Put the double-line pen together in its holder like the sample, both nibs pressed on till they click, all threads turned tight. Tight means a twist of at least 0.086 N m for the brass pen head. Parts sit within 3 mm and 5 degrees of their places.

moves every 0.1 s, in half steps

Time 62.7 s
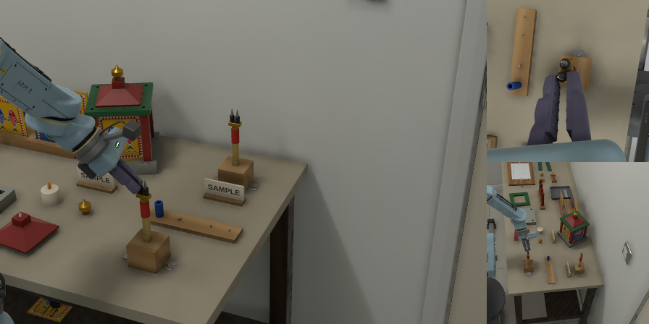C531 R449686542565576494491500400008e390594489

hold
hold
R500508500
R502512499
R502512499
hold
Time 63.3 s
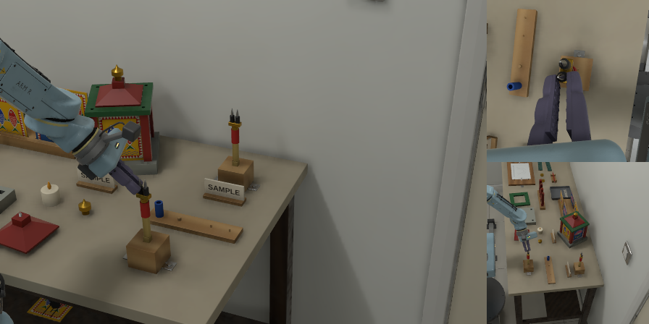C531 R449686542565576495491501400008e390594490

hold
R499502498
R499494498
hold
R500496500
hold
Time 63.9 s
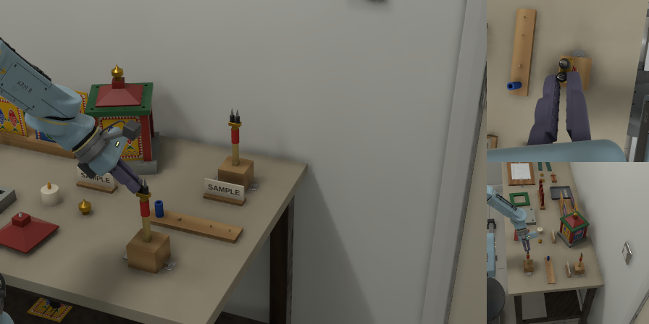C531 R449686541565576494491501400008e390594488

hold
R500502500
R500506500500500500511
R500506500
hold
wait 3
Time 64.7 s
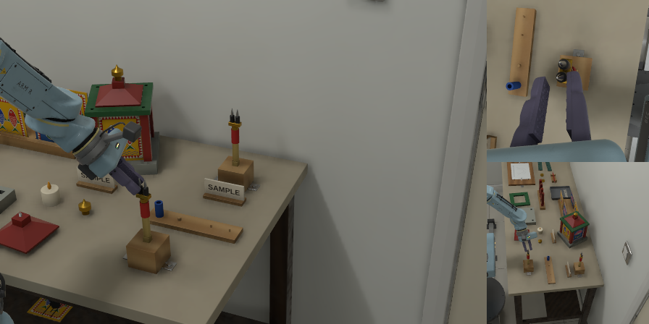C531 R449687541565576494491501400020e390594489

R498498499
R495492497
R489470497
R480446502499500498500
R473430502
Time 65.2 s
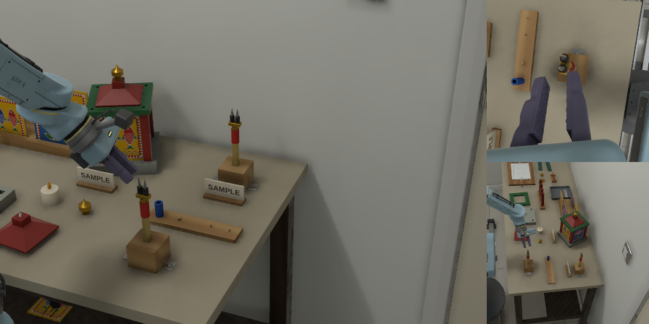C531 R446680541565576494491501400020e391593482

R470424505499500498500e518502442
R472436504499500498500e516502455
R478458505499500496500e509502476
R488478502
hold
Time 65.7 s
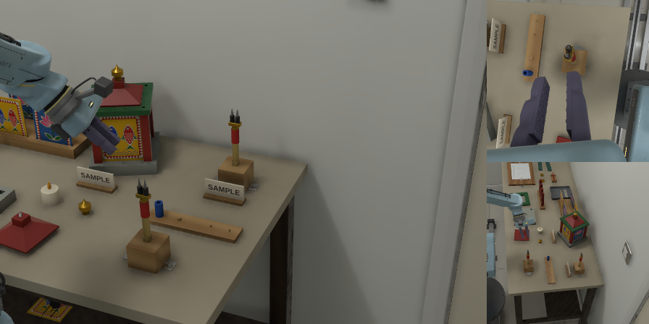C531 R440666541567574494491501400020e395594472

hold
hold
hold
hold
hold
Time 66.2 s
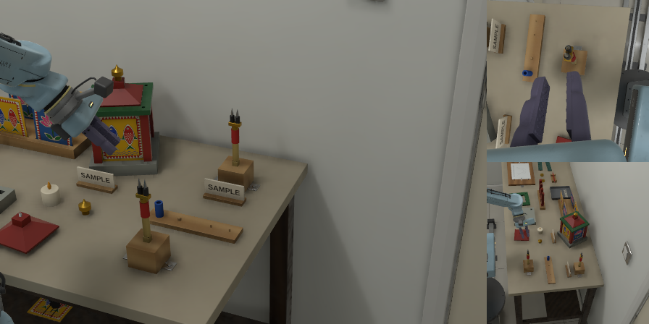C531 R440666542567574494491500400020e395594472

hold
hold
hold
hold
hold
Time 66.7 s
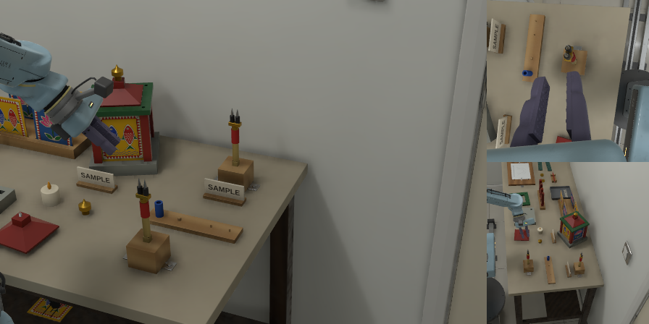C531 R440666542567574494491500400020e395594472

done
